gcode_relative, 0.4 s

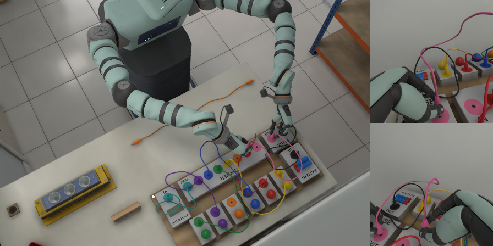R 771 23 988, 0 63 -78, 100 1 0, 2, tips 11 28 104, 13 48 106, 5 37 55. L 768 148 918, 20 -58 -79, -98 -18 -11, 2, tips 12 -29 104, 13 -49 105, 5 -37 55. Base. Camera 1042 -359 2180, -34 18 -92, 49 87 -1

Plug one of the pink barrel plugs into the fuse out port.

T1 G91 G1 X-0.3 Y0.0 Z0.2 A0.0 B0.0 C0.0 S0.0
T2 G91 G1 X-0.1 Y0.1 Z-7.3 A0.0 B0.0 C0.0 S0.0
